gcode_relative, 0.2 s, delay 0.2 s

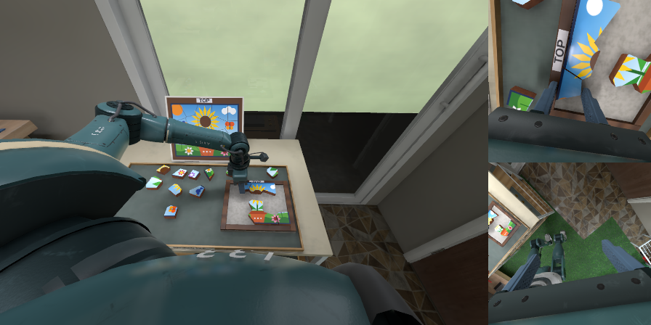R 362 -316 1281, 0 0 -100, 0 -100 0, 110. L 445 267 813, 3 -4 -100, -86 -51 -1, 44. Base. Head 32 46. Camera 98 43 1369, 59 37 -72, 53 -85 0

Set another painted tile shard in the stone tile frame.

T2 G91 G1 X-0.1 Y9.4 Z12.3 A0.0 B-0.1 C-2.7 S41.3
